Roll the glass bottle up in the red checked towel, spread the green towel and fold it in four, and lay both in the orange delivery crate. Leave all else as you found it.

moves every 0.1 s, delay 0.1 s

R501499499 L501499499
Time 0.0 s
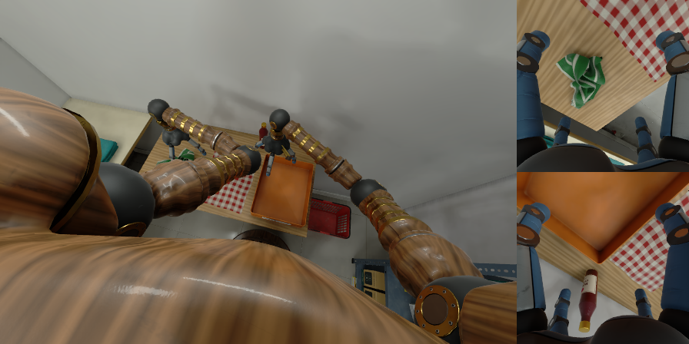C565 R519709375500600500405500531195t500390679i609500679m500609679r391500679e589644298 L399707387500600500595500469195t500610679i610500679m500390679r390500679e487642331

R501502499 L501501499
R501508498e499507501 L500507498e500508501
R500515498e500516501 L500515498e500517501
R500521499e499521501 L501521499e500521501
R501525499e499521501 L501525499e499521500
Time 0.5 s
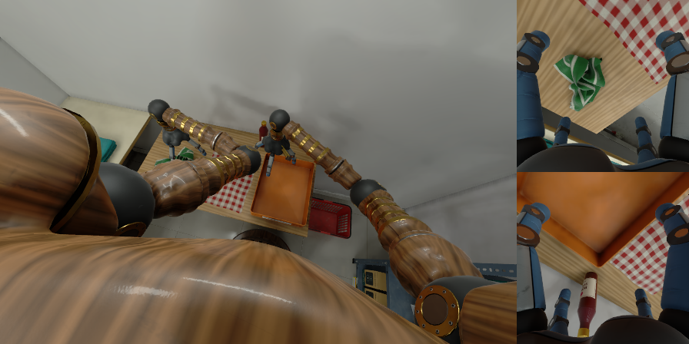C565 R519709375500600500405500531195t500390679i609500679m500609679r391500679e589643298 L399707387500600500595500469195t500610679i610500679m500390679r390500679e487641331

R501523499e500520501 L500522499e499521500
R501520499e499520501 L500520498e499521500
R500519498e499519501 L501519498e500520500
R500518498e500518502 L501517499e500519501
R501517499e500518502 L501517499e500518502
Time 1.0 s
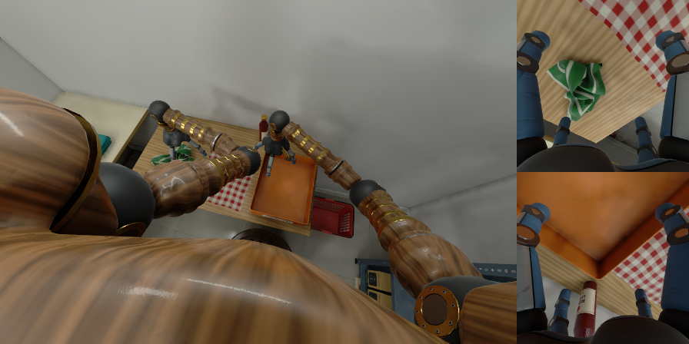C565 R519710374500600500405500531195t500390679i609500679m500609679r391500679e589643297 L399709387500600500595500469195t500610679i610500679m500390679r390500679e486641330

R501515499e500518502 L501515499e501518502
R500509498e501513503 L501508499e501513503
Re501504503
R501499499
hold
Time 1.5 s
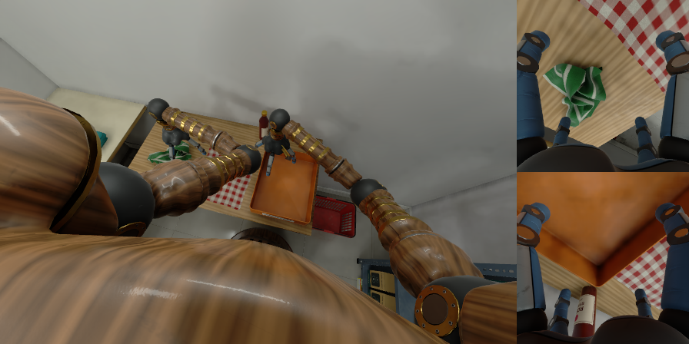C565 R519708374500600500405500531195t500390679i609500679m500609679r391500679e589644298 L399706387500600500595500469195t500610679i610500679m500390679r390500679e487642331

hold
hold
R505498496500499500500t500505500i495500500m500495500r505500500 L508499501502500497500t500494500i494500500m500506500r506500500
R511496493500498500500t500511500i489500500m500489500r511500500 L517499504504500492500t500489500i489500500m500511500r511500500
R519494489500496500500t500511500i489500500m500489500r511500500 L529499508508500486500t500489500i488500500m500512500r512500500
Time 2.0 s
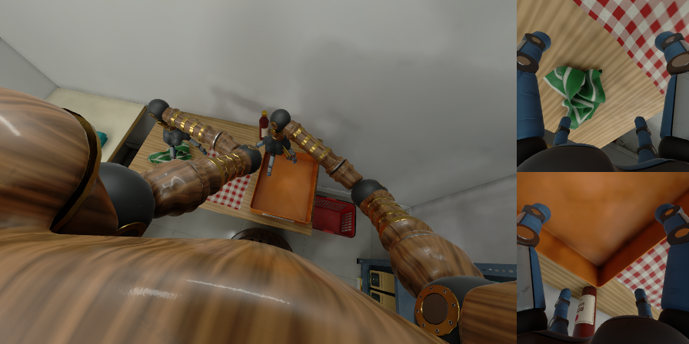C565 R520708374500600500405500530194t500393679i607500679m500607679r393500679e590644297 L402707388504600502595497469193t500606679i606500679m500394679r394500679e487641331

R524492486500494500500t500509500i489500500m500489500r511500500 L539499511511500481500t500491500i489500500m500511500r511500500
R527491484500494500500t500506500i489500500m500489500r511500500 L546498513512500478500t500494500i489500500m500511500r511500500
R529491483500493500500t500505500i489500500m500489500r511500500 L549498515512500476500t500495500i489500500m500511500r511500500
R530490484500493500500t500506500i489500500m500489500r511500500 L549499515512500475500t500494500i489500500m500511500r511500500
R530490484499493500500t500507500i489500500m500489500r511500500 L549500515513500475500t500493500i489500500m500511500r511500500e501482517
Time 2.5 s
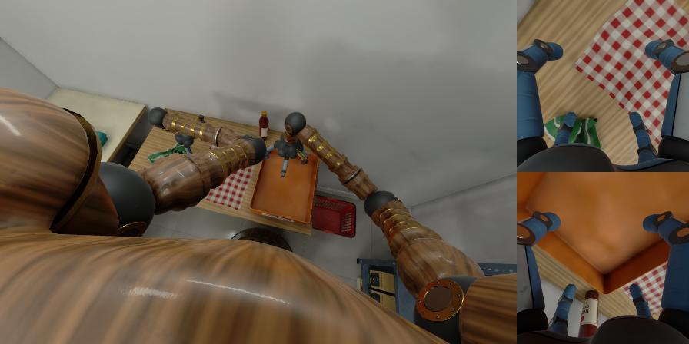C565 R534704366500600501402499518162t500407679i589500679m500589679r411500679e600646288 L426706396541589521588467466162t500593679i588500679m500412679r412500679e491634337

R529491483499493499500t500508500i489500500m500489500r511500500 L549501515513500475500t500492500i490500500m500510500r510500500
R529491483499493499500t500508500i489500500m500489500r511500500 L550501516513500475500t500492500i496500500m500504500r504500500
R529490483499493500500t500508500i489500500m500489500r511500500e523495485 L550500516513500475500t500491500i497500500m500503500r503500500
R529490484499494500500t500509500i489500500m500489500r511500500e530487489 L550500515513500476500t500501500
R530491484499494500500t500509500i488500500m500488500r512500500e534480492 L550502515513500476500t500497500i487500499m500513499r513500499e489491514
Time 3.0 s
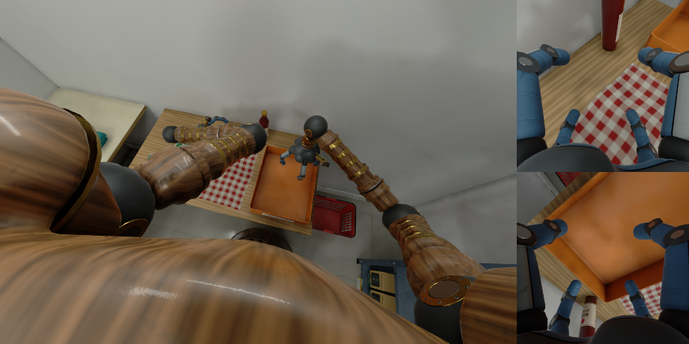C565 R550698357499600501400499505134t500419679i573500679m500573679r427500679e612646277 L455706406575553539566440454140t500581679i579500679m500421679r421500679e491627344

R530491484499493500500t500509500i489500500m500489500r511500500e530483489 L550503515513500475500t500500499i499500500m500501500r501500500e478479529
R528491485500493500500t500509500i495500500m500495500r505500500e527484488 L548501515512500476500t500496500i498500500m500502500r502500500e468476534
R524491486499494499500t500511500i495500500m500495500r505500500e530477493 L544499515511501479500t500496500i506500500m500494500r494500500e468487524
R518493488499496499500t500512500e523480497 L532499511508501485500i503500500m500497500r497500500e476498511
R512495492499497500500t500505499i489500498m500489498r511500498 L520499507505501491500t500498500e485504503
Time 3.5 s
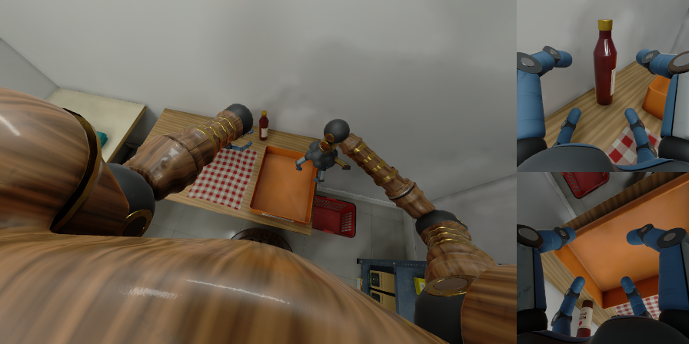C565 R565694349500600501400500493108t500434679i561500679m500561679r439500679e630636269 L482705414588507546537430439134t500578679i575500679m500425679r425500679e479618356

Ri499500500m500499500r501500500 L510499502502500496500e493503501
R501499498t500503499i497500499m500497499r503500499 L503499499501500499500
Rt500503500i504500500m500504500r496500500
Ri503500500m500503500r497500500
hold
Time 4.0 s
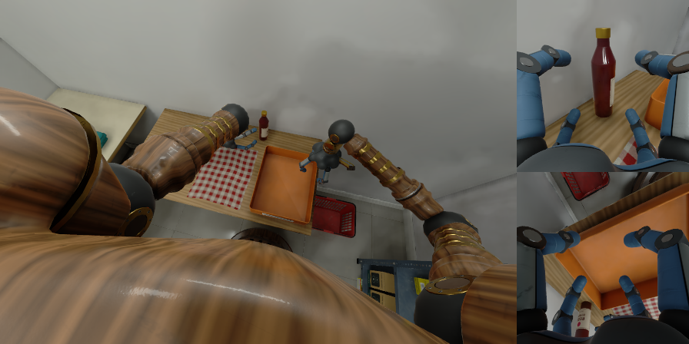C565 R567693348500600500400500491098t500440678i557500678m500557678r443500678e633634268 L485705416589500546533430437134t500577679i577500679m500423679r423500679e476619357

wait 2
L500499498
R499498499
hold
R500499499
hold
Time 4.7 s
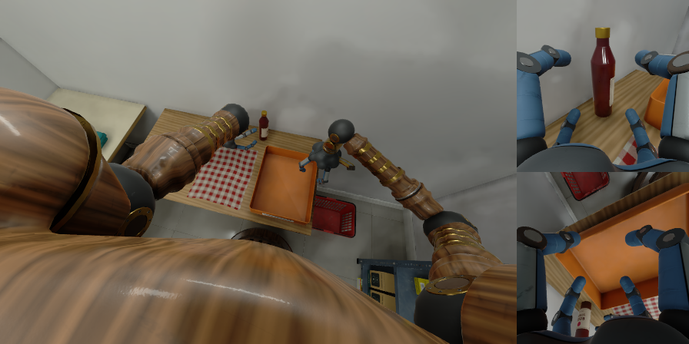C565 R567693348500600500400500491099t500440679i560500679m500560679r441500679e633634268 L485705415589500546533430437134t500577679i577500679m500423679r423500679e476619357

L502502500t500499500i498500500m500502500r502500500
L506505503t500494500i491500500m500509500r509500500
L513511506499500499500t500499500i498500500m500502500r502500500
L521517510t500493500i491500500m500509500r509500500e502517487
L525518512t500499500i498500500m500502500r502500500e508522481
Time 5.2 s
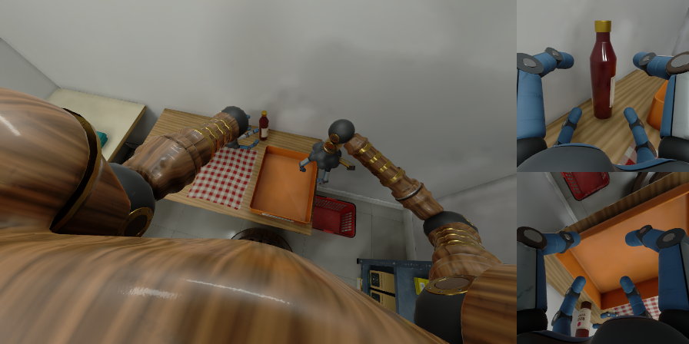C565 R567693348500600500400500491099t500440679i560500679m500560679r441500679e633634268 L490709418589499546532429437127t500574679i572500679m500428679r428500679e476621356

L526514512t500496500i495500500m500505500r505500500e510521480
L524510511e509516483
L522506510t500490499i486500498m500514498r514500498e508512486
L518502508t500498500i499500500m500501500r501500500e507508489
L512500506t500496500i496500500m500505500r505500500e504505493
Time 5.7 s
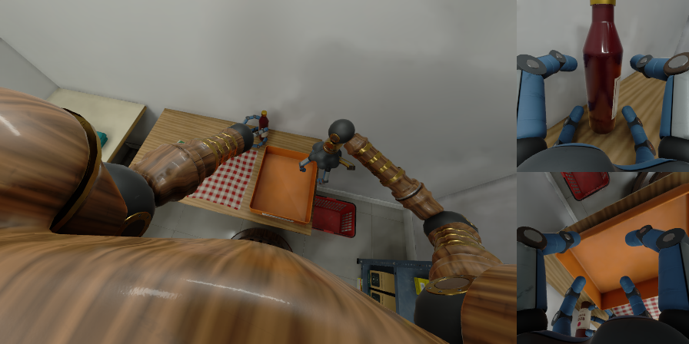C565 R567693348500600500400500491099t500440679i560500679m500560679r441500679e633634268 L504715425589499545531429437109t500566679i562500678m500438678r438500678e480631346

L506500503t500502500i506500501m500494501r494500501e502504496
hold
hold
hold
Lt500495500i495500500m500505500r505500500
hold
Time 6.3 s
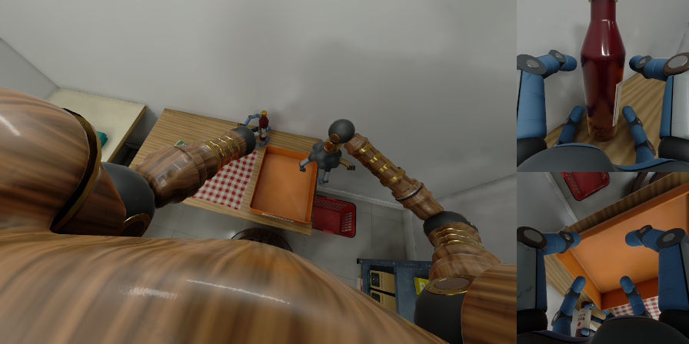C565 R567693348500600500400500491099t500440679i560500679m500560679r441500679e633634268 L506716426589500546532429437114t500567679i566500679m500433679r433500679e482632344

Lt500495500
Lt500495500i495500500m500505500r505500500
Lt500495500i495500500m500505500r505500500
Lt500495500i495500500m500505500r505500500
Lt500495500i494500500m500505500r505500500
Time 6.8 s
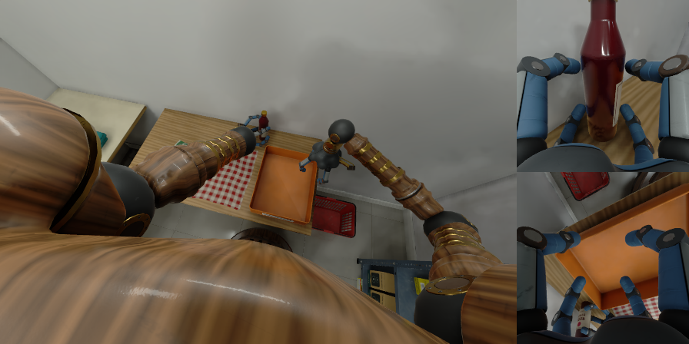C565 R567693348500600500400500491099t500440679i560500679m500560679r440500679e633634268 L506716426589500546532429437098t500559679i559500679m500441679r441500679e482632344

Lt500495500i494500500m500506500r506500500
Lt500495500i494500500m500506500r506500500
Lt500495500i494500500m500506500r506500500
Lt500495500i494500500m500506500r506500500
Lt500500501i498500500m500501500r506500500
Lt500491498i486500496m500514496r514500496
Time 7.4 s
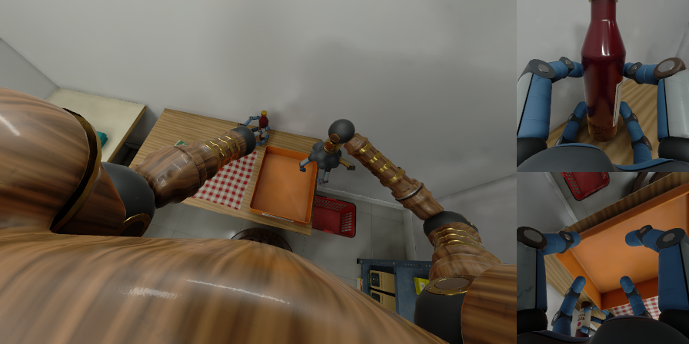C565 R567693348500600500400500491099t500440679i560500679m500560679r441500679e633634268 L506716426589500546532429437083t500551679i551500680m500449680r449500679e482632344

Lt500482494i473500490m500527490r527500490
Lt500474489i462501483m499538483r537499483
Li465502485m498535485r534498485
L499500499i468505486m495531487r532496486
Li469507486r531495486
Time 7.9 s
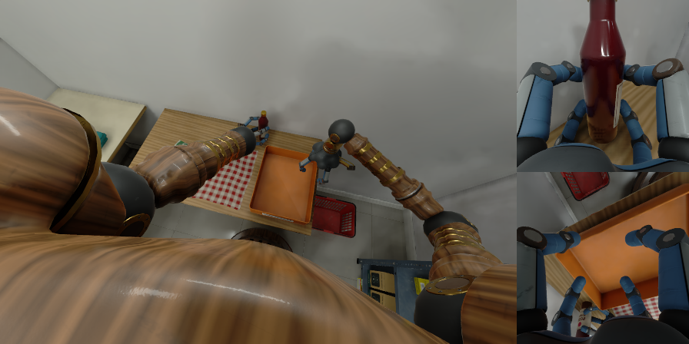C565 R567693348500600500400500491099t500440679i560500679m500560679r441500679e633634268 L506716426589500546532429437073t500548678i545496677m503455677r455503677e482632344

Lm494530487r531494486
Li469508486
hold
L499498500i469509486m493530487r530492486
L499494499e504500498
L500488499i469511486m492530487e511498496
L500480498e516496495
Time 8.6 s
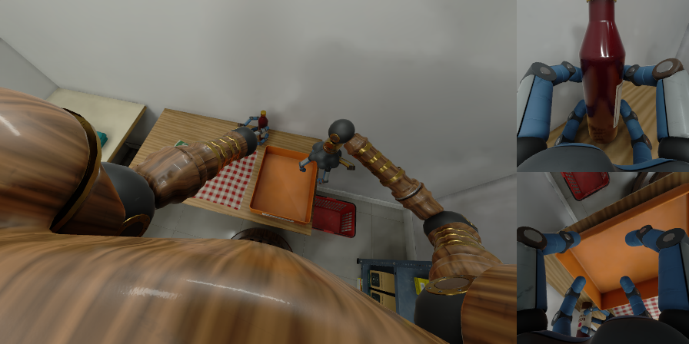C565 R567693348500600500400500491099t500440679i560500679m500560679r441500679e633634267 L506715426589500546533429438073t500547677i545496677m503454677r455503677e483632343

L499473495i469513487m492531487r531491487e522495491
L498470491e525498486
L498470488i469514486m491531487r531490486e525501482
L497470486i469515487e523503479
L497475487e516505482
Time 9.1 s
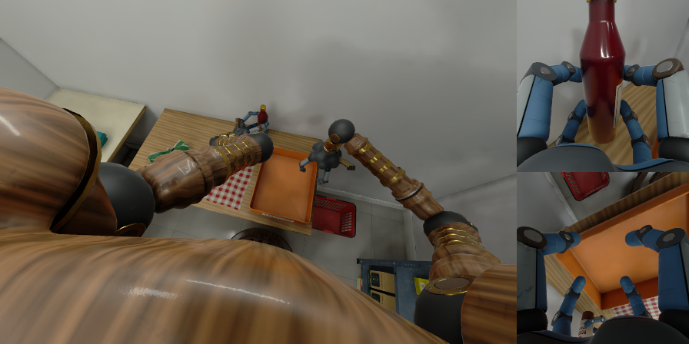C565 R567693347500600500400500491099t500440679i560500679m500560679r440500679e633634268 L505701422589501546533429438073t500547677i545496677m502454677r455503677e496630337

L498482491i470516486r532489485e509504488
L498490494e503503494
Li470518486m490531486
L499498499
Li470519486m489531486r532488485
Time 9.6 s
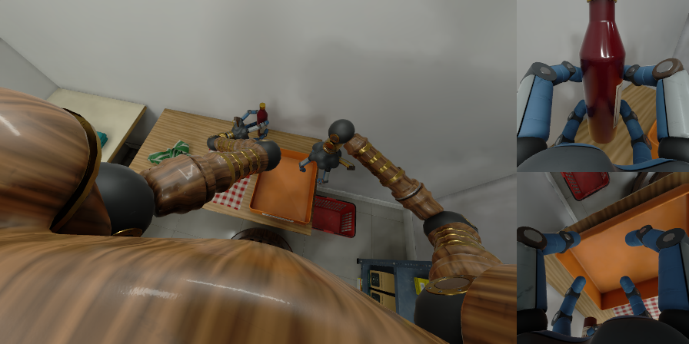C565 R567693348500600500400500491099t500440679i560500679m500560679r440500679e633634268 L504695419589500546532429438073t500547677i545496677m503454677r455502677e503631330

hold
B500502500
Li470520486m488531487r532486485 B499508501
B497516501
B495525502
